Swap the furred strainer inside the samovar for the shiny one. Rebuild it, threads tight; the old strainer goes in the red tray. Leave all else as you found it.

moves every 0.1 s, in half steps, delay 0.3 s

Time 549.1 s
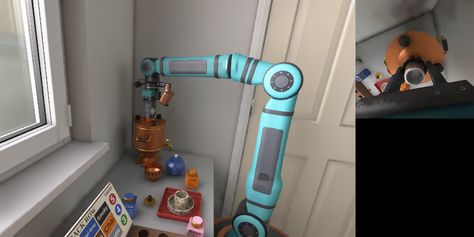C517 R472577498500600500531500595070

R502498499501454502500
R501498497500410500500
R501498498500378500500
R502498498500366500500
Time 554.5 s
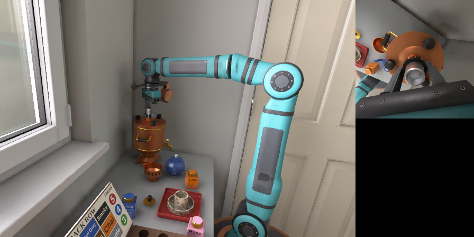C517 R472577498500600500461500592055

R502502500500548500515
hold
R502502499
hold
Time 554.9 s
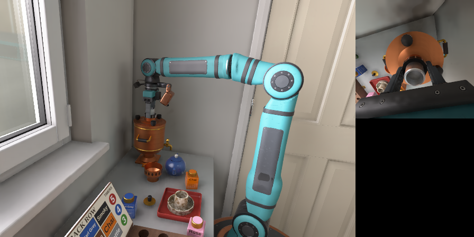C517 R472577498500600500529500596055

R501498497500492500500
R502498499500458500500
R502496499500420500500
R502496499500392500500
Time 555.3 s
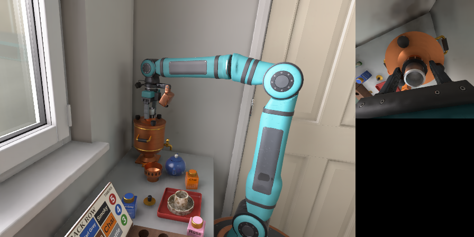C517 R472578498500600500532500595070

R502496498500380500500
R500498498500378500500
R500496498500378500500
R502496501500378500500
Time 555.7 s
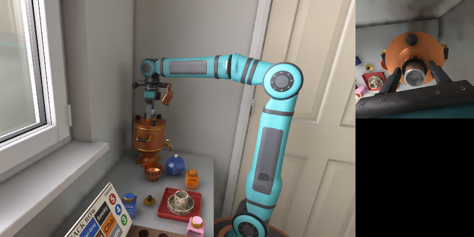C517 R472578498500600500485500599070

R503496500500378500500
R503496500501378501500
R502496499501378502500
R502496499501378502500
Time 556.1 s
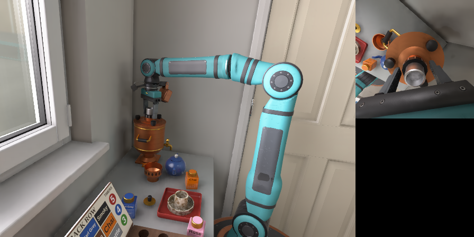C517 R472577498500600500422501563070

R502498500500378500500
R502498500500378500500
R502496498500378500500
R503496499500378500500
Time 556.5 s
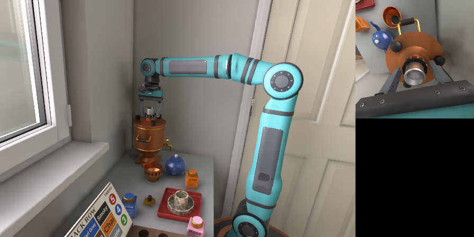C517 R472577498500600500401500485070

R501496498500386500500
R501498498500420500500
R502498499500458500500
hold
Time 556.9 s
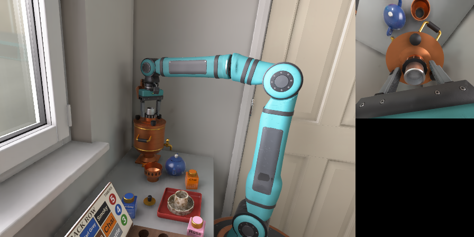C517 R472577498500600500437500423070

R502498499500498500460
R502498499498500501460
R502498499498500501460
R502498499500500500490
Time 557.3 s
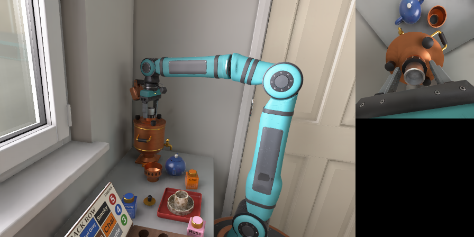C517 R472577498500600500452500412070

R502498499500500500490
R502498499500500500490
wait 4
R502498499501546502500
R502498499501592502500
R502498499501624502500
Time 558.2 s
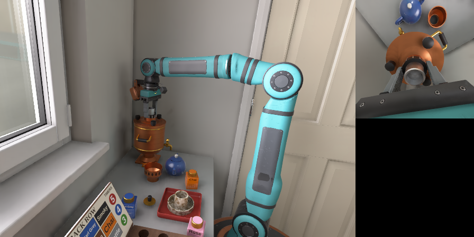C517 R472577498501600500452500412056

R501498499500632500500
R501498498500632500500
R501498498500634500500
R502498499500634500500
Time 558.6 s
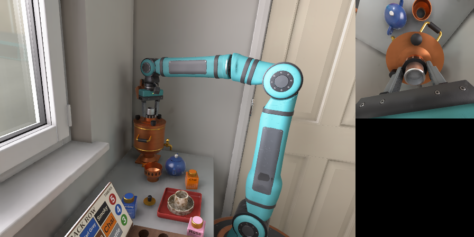C517 R472577498500600500410500457056

R502498498500634500500
R502498500500634500500
R502498499500634500500
R502498499500634500500
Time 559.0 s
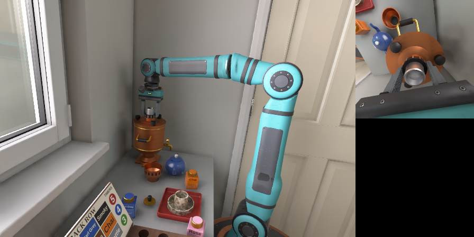C517 R472577498500600500407500536056

R501498499500626500500
R501498498500590500500
hold
hold
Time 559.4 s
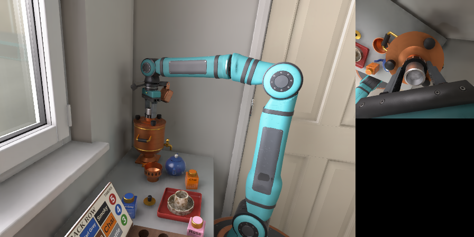C517 R472577498500600500468500595056

hold
hold
R502498499500508500513
hold
hold
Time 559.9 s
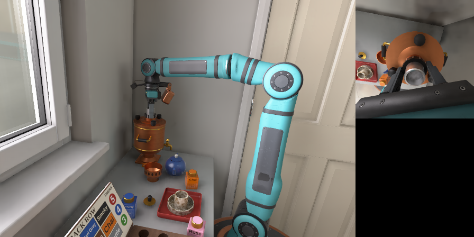C517 R472577498500600500477500597056

hold
R502494500
R502468500
R502438498502496500500
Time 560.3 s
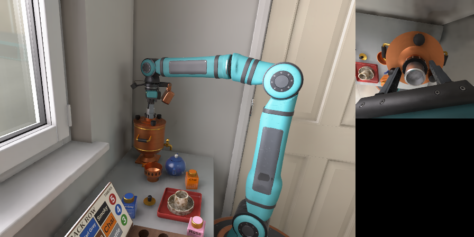C517 R472577498500600500480500598069

R503412495502482500500
R505408487500464500500
R507428469500440500500
R512454453500420500500
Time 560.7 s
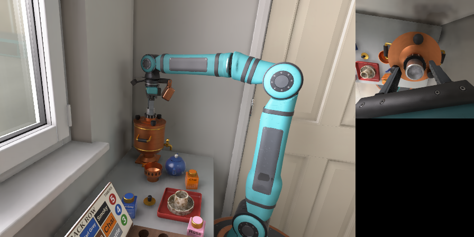C517 R472567498500600500474500597069

R516480444500408500500
R518494444500404500500
R516504447500402500500
R515508449500402500500
